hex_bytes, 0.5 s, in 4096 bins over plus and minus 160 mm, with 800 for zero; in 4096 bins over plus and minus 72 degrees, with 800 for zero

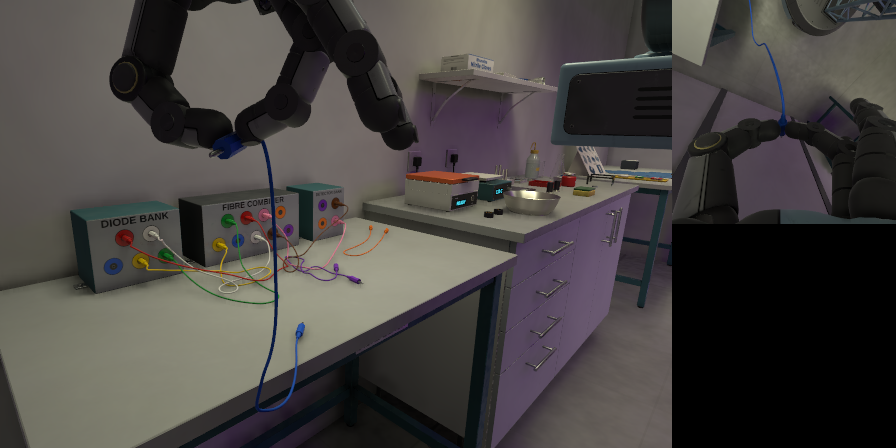R -61 9 254, 15 96 -24, 94 -21 -26, 4, tips 0 -17 158, 30 95 176, 0 11 161, -30 95 176. Camera 330, 0 24 97, 100 -2 0

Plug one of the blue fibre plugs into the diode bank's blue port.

A8B3105BF7E76F6AA2FFF80085A7A7800800800800773766800800800
